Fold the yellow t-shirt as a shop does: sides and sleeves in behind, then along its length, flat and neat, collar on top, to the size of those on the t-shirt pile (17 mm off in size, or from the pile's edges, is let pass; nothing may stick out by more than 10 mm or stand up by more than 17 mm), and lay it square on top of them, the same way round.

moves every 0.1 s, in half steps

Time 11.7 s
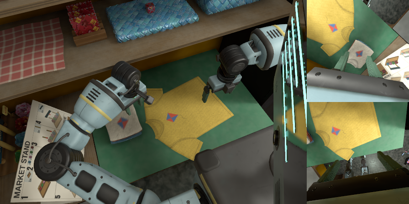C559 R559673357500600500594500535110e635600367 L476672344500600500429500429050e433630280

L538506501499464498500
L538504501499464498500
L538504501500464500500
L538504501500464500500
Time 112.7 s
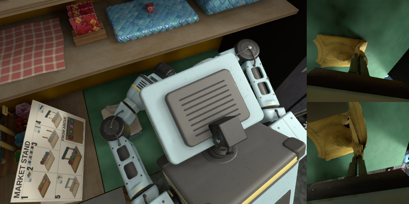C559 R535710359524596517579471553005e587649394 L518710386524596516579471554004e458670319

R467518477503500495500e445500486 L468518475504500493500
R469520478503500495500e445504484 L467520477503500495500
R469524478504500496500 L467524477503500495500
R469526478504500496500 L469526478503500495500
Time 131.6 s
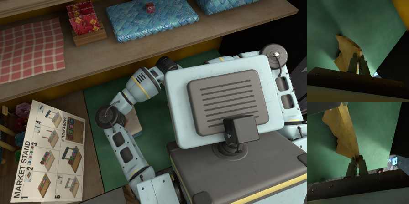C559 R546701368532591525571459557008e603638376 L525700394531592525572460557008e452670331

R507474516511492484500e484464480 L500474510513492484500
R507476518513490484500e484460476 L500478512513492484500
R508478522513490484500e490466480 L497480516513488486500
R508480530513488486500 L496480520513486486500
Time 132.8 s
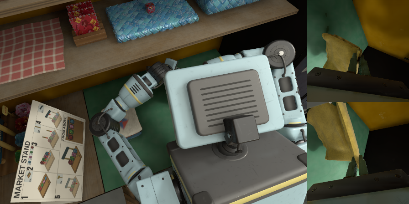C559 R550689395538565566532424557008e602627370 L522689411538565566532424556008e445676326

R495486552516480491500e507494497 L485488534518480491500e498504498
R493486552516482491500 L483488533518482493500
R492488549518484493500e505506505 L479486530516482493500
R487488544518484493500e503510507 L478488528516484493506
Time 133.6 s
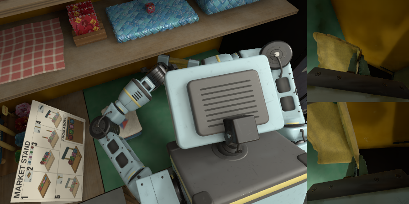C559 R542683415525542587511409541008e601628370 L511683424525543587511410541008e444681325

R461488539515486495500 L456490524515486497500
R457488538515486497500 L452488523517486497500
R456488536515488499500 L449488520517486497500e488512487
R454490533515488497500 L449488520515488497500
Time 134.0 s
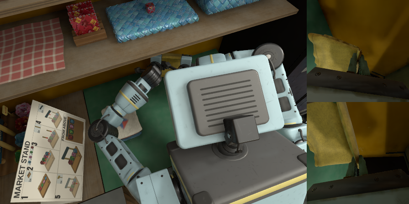C559 R533681424517532593505405532008e595630370 L501680429517532593506405531008e442684323

R455492530513488497500e478526508 L451490519513488499500
R458494526511490498500e482530510 L456494517511490498500
R467494524510494500500e481518502 L462492515511492498500
R470494518508494500500e480510498 L467492512509494498500
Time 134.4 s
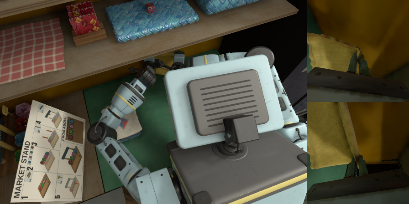C559 R524679429511524596502403524008e590635371 L492678433511524596502403524008e440686321

R475496513506494501500e484508499 L472496506506494499500
R482496510506496501500e486504497 L478496506506496501500
R488498508 L485498505504496501500
R493500505 L489498504
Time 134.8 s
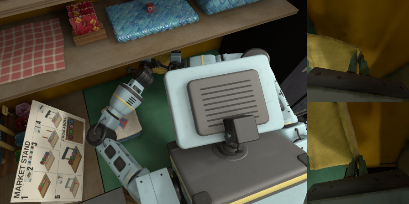C559 R520678431508521597501402521008e587636371 L488678434508521597502402521008e439687320

R497500504502500500500 L496498501
hold
hold
hold
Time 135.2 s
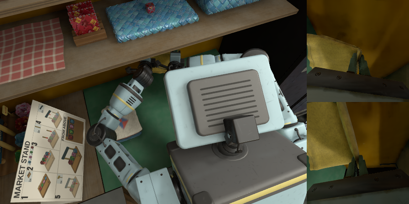C559 R520678431508520598501402520008e587636370 L487678434508521597502402521008e439687320

hold
hold
hold
hold
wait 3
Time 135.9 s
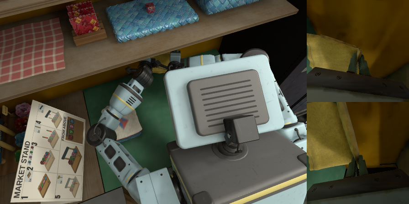C559 R520678431508520598501402520008e587636370 L487678434508521597502402521008e439687320

Re507510507
Re514530519
R502504500e521544527
Re521554529
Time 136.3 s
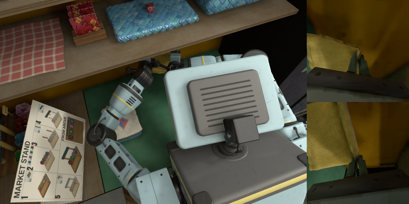C559 R520678431508521598501402521008e589642374 L487678434508521597502402521008e439688320

Re517556526
Re514554521
Re512556519
Re513552515
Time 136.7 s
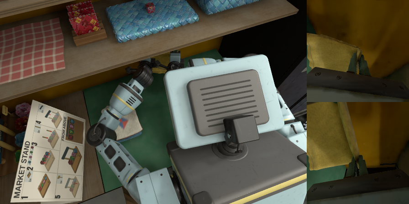C559 R520678431508521597501402521008e592654379 L487678434508521597502402521008e439687320

R504500501e508532510
hold
hold
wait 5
B500500501
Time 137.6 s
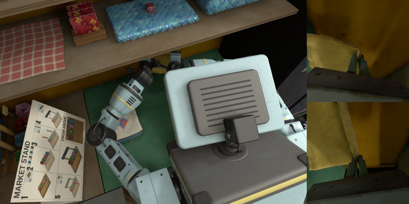C559 R520678431508520598501402520008e593658380 L487678434508521597502402521008e439687320

B500500507
B500500521
B500500536
B500500550
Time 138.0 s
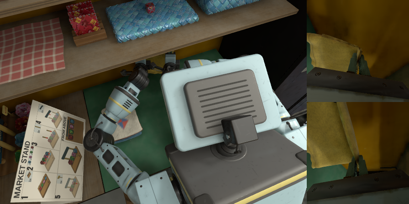C559 R510678429502520598500402521008e586658381 L478678429502521598501402521008e436687312

B500500560
B500500567
B500500570
B500500569
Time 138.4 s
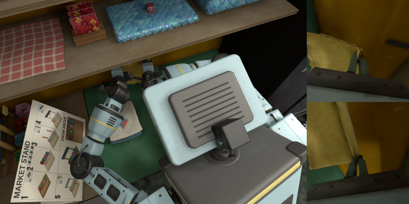C559 R478678415483520596496402520008e562658384 L446678409483521596496402521008e429687286

B500500563
B500500554
B500500543
B500500529
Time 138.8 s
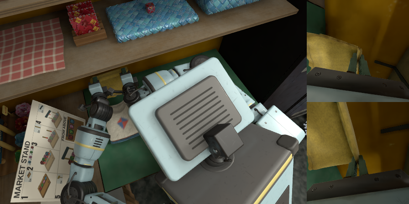C559 R454678398467520592493402519008e542658382 L423678387467521592493402520008e427687264

B500500513
hold
hold
R500500500500500500500 L500500500 B500500501
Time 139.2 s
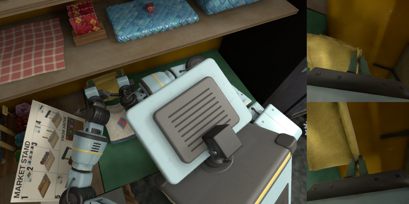C559 R451678396465520591492402519008e539658382 L421678384465521591493402520008e427687261

hold
hold
hold
hold
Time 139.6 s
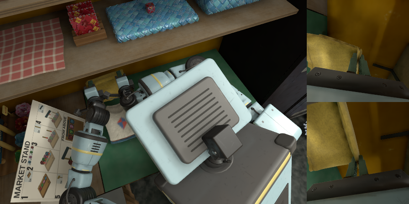C559 R450678396464520591492402519008e539658381 L421678384465521591493402520008e427687260

hold
hold
hold
hold
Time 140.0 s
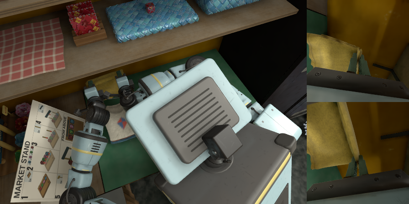C559 R450678396464520591492402519008e539658381 L421678384465521591492402520008e427687260

hold
hold
hold
hold
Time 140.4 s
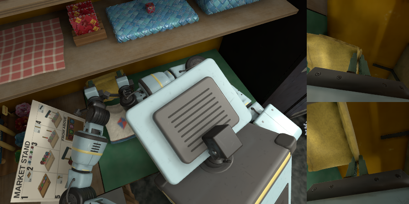C559 R450678396464520591492402519008e539658381 L421678384465521591492402520008e427687260

hold
hold
hold
hold
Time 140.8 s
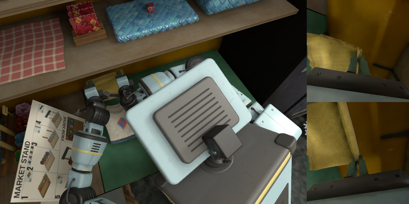C559 R450678396464520591492402519008e539658381 L421678384465521591492402520008e427687260

hold
hold
hold
hold
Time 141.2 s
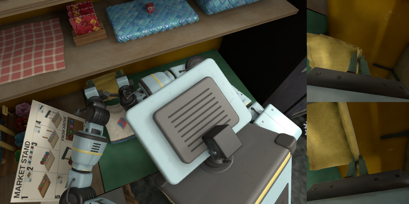C559 R450678396464520591492402519008e539658381 L421678384465521591492402520008e427687260

hold
hold
hold
hold
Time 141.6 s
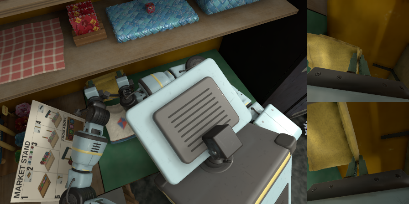C559 R450678396464520591492402519008e539658381 L421678384465521591493402520008e427687260

hold
hold
hold
hold
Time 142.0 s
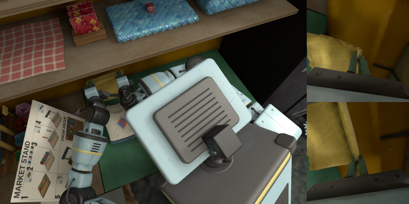C559 R450678396464520591492402519008e539658381 L421678384465521591492402520008e427687260

R502504501 L500502500
R502508501498502499500 L500506500
R502512501 L499512502498500499500
R503516500498500499500 L499518502
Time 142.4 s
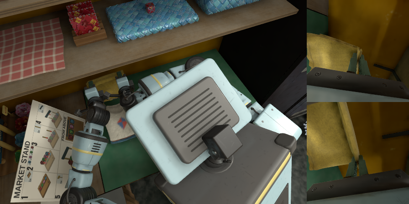C559 R451680396465522591492402520008e539658381 L421679384465522591492402520008e428688260

R503524500496500499500 L500524500497502498500
R502528501496502499500 L500528500496502499500
R504526498497502498500 L500526497496500499500
R505526494497502498500 L502526494497500498500
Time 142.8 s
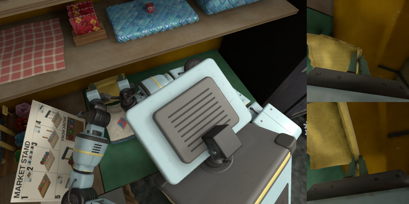C559 R451686395466525591491403523008e538661382 L421685384466525591491403523008e428690260

R508524486496502499500 L505522486497500498500e495500486
R510522477494502498500 L509522479494502498500e493498479
R511518473 L511518473494502498500e493502477
R512518471497500498500 L510520470494500498500
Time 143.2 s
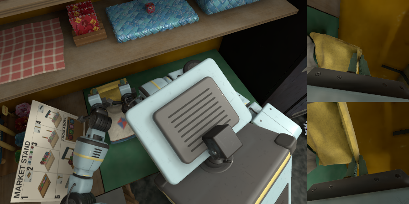C559 R453691390467528590490404526008e537664381 L423690379467529590490404527008e427691256

R511520473494500498500 L509520472494500498500
R511518476494502498500 L510518475
R511518476495502496500 L510518475496500499500
R511518476497502498500e496500495 L510518475494500498500
